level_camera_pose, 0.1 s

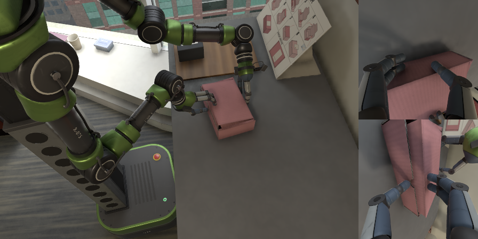R 12 906 639, 76 61 21, 59 -79 17, 34, tips 0 -25 144, 12 26 146, -12 26 146. L 163 937 699, 3 94 -34, 7 -34 -94, 53, tips 0 36 146, 12 -34 147, -12 -34 147. Base. Camera 1789, -10 84 54, 99 11 0
R503727410576561521559421517034t500500500i500500500m500500500 L541734425503594466507466406053t500500500i500500500m500500500 B500500500

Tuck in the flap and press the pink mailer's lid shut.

R502731410576562521559421517041t500497501i500504501m500504501 Lt500501500
